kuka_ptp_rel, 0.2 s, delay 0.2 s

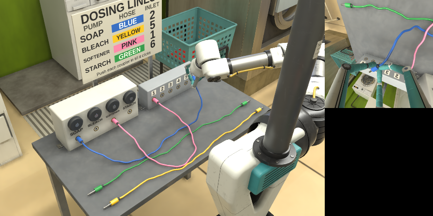R joints 90 64 -101 124 47 -82 -7, 619 -349 163, 51 -28 -81, 32 94 -12, 8, tips 0 -15 199, 1 6 196, -7 7 198. Torso joints 427. Base. Camera -304 490 1024, 63 -46 -63, -59 -81 0

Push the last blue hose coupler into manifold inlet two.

PTP_REL {A1 -2.81, A2 -0.44, A3 -1.21, A4 -2.48, A5 -2.00, A6 8.17, A7 -7.30}
GRIP(24.8)
SET_thumb({thumb_x 0.0, thumb_y 4.5, thumb_z -3.4})
SET_index({index_x -5.9, index_y -3.5, index_z -4.4})
SET_middle({middle_x 6.1, middle_y -3.5, middle_z -4.0})
